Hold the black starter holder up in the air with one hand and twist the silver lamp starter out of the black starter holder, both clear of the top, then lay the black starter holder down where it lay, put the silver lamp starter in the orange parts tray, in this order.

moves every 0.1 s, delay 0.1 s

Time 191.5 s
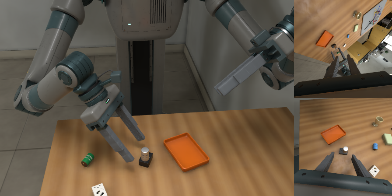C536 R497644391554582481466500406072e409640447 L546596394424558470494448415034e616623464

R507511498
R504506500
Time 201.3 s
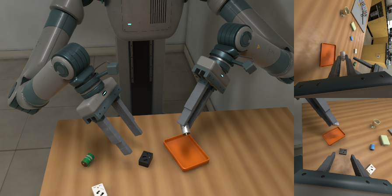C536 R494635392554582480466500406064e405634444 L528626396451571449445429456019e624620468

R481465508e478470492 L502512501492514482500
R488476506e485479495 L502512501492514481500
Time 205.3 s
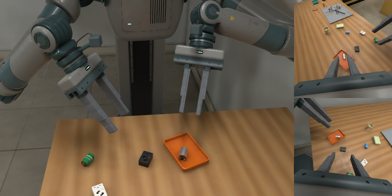C536 R486621395554582481467500406064e394621441 L532621403483578439404500527032e623595456

hold
hold
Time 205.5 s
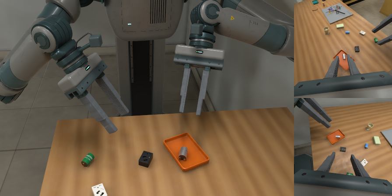C536 R486621395554582481467500406064e394621441 L532621403483578439404500527032e623595456

hold
hold
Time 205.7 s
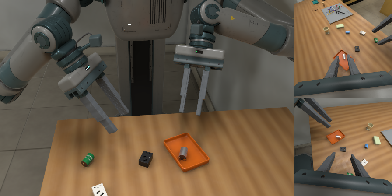C536 R486621395554582481467500406064e394621441 L532621403483578439404500527032e623595456

hold
L500499501
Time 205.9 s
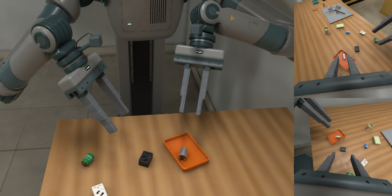C536 R486621395554582481467500406064e394621441 L532621403483578439404500527032e623595456

hold
hold
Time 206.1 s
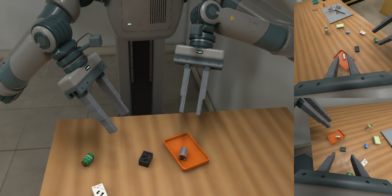C536 R486621395554582481467500406064e394621441 L532621403483578439404500527032e623595456

done
